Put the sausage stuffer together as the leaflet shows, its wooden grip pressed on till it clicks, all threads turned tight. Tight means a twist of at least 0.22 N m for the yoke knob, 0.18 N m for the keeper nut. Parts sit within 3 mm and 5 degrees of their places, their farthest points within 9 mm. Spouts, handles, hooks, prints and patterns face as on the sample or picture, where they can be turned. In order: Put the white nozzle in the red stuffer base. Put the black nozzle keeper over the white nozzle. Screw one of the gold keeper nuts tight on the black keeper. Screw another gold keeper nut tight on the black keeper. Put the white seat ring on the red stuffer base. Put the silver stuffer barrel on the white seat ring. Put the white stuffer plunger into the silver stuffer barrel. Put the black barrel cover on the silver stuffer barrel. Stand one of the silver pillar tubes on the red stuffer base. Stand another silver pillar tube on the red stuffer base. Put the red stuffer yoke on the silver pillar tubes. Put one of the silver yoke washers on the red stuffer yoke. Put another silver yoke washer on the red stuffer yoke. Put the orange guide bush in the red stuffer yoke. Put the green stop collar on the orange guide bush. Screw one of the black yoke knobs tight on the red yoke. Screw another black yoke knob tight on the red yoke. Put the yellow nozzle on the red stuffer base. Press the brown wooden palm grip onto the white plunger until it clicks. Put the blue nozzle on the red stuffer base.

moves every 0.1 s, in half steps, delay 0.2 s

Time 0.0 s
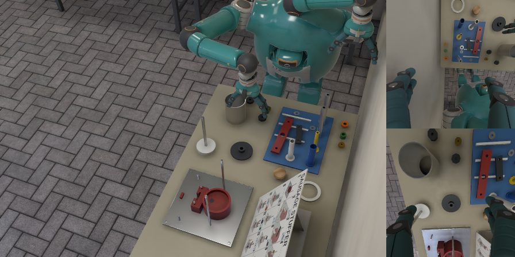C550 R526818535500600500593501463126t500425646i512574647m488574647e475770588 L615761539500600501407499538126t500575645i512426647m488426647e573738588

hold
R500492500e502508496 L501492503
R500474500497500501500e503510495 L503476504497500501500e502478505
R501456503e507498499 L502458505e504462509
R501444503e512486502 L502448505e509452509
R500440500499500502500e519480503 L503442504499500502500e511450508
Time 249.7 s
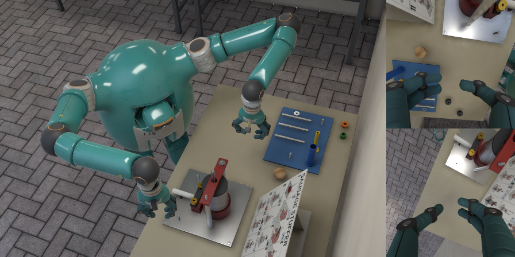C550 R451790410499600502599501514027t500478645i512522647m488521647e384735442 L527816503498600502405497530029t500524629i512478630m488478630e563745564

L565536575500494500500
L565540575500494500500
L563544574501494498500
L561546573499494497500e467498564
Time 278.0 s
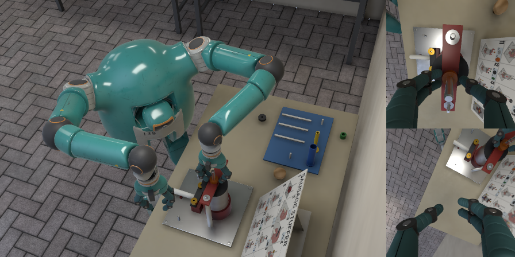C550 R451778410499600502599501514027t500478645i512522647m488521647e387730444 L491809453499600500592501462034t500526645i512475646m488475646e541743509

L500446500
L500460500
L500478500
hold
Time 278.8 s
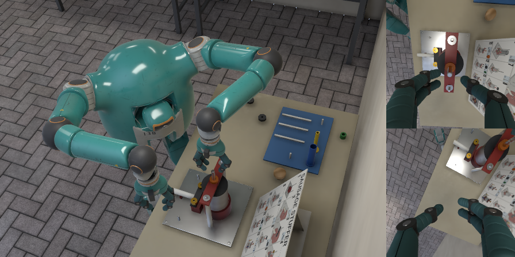C550 R451778410499600502599501514027t500478645i512522647m488521647e387730444 L491794453499600500592501462037t500527645i512474646m488474646e540737511

L579488551500474500500t500497500i500502500
L594500558500474500500t500494498i500505499m500505499
L595502559502474501500t500498500i500501500m500501500
L594500558502474501500t500502500
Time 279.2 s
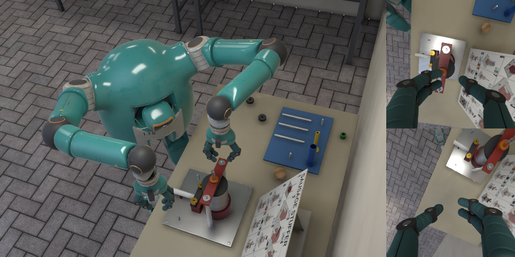C550 R451778410499600502599501514027t500478645i512522647m488521647e387730444 L502787460499600499597500477030t500523645i512476646m488477646e546734520

L592500557500474500500t500503501e532502585
L594500558501474498500
L594500558501474498500
L594504558502474501500
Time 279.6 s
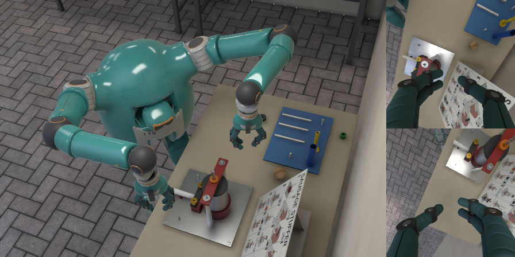C550 R451778410499600502599501514027t500478645i512522647m488521647e387730444 L523788472499600499600501497027t500523645i512478646m488478646e556736539

L595500556502474501500
L595500556501474498500
L594500558501474498500
L594500558500474500500
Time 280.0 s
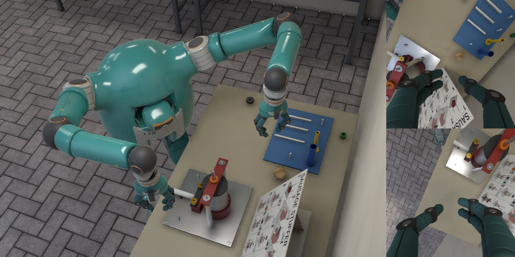C550 R451778410499600502599501514027t500478645i512522647m488521647e387730444 L544788485499600500599501517028t500523645i512478646m488478646e561739557

L594502558500474500500
L594508558501472498500
L590514556503472499500
L587528555503472499500
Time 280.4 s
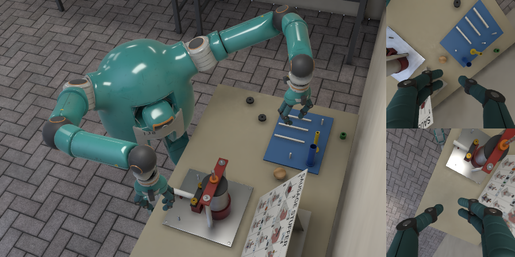C550 R451778410499600502599501514027t500478645i512522647m488521647e387730444 L565788497499600499593501536028t500523645i512478646m488478646e561742571

L582546550501472498500
L575564546499472497500
L566576542501472498500
L562582537501474498500
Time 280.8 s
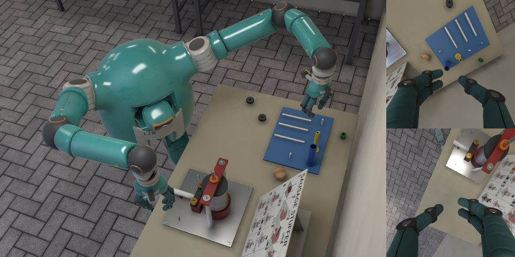C550 R451778410499600502599501514027t500478645i512522647m488521647e387730444 L584794509499600500583501555028t500523645i512478646m488478646e561744579

L557586534500474500500
L555588533498474499500
L557588534499474497500
L556586536501474498500
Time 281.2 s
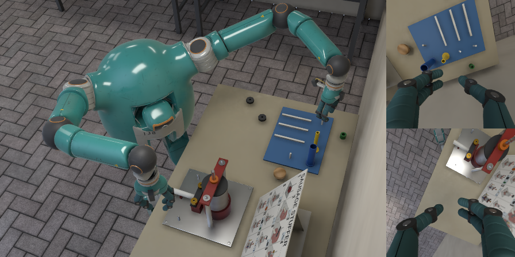C550 R451778410499600502599501514027t500478645i512522647m488521647e387730444 L598812517499600501570500571028t500523645i512478646m488478646e561747581

L556586536501474498500e509518473
L557586534501474498500e511520465
L554582531499476497500e513526462
L548572530499478497500e511532465
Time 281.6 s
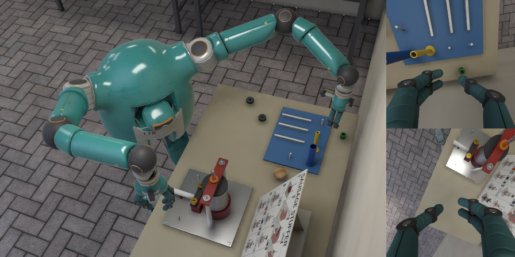C550 R451778410499600501599501514027t500478645i512522647m488521647e387730444 L611832525499600501554500584028t500523645i512478646m488478646e563751577

L537558524500482500500
L520532513500490500500
L507508504
hold
